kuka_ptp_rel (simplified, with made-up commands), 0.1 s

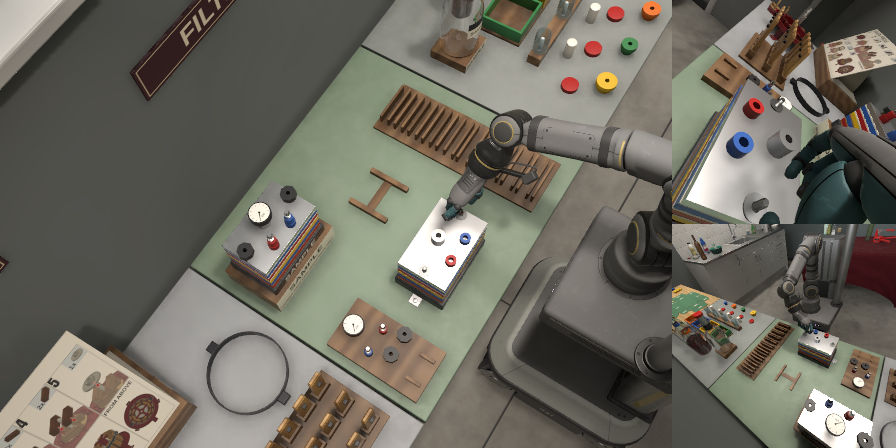R joints 60 -3 64 114 44 57 -86, 411 138 935, 1 0 -100, 34 94 0, 21, tips 13 16 91, 14 62 92, 5 36 59. Torso joints 430. Base. Camera 220 682 2215, 28 -28 -92, -83 -56 -8

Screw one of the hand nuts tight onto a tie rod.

PTP_REL {A1 -0.05, A2 -0.01, A3 -0.04, A4 0.00, A5 0.00, A6 0.00, A7 0.00}
GRIP(21.2)
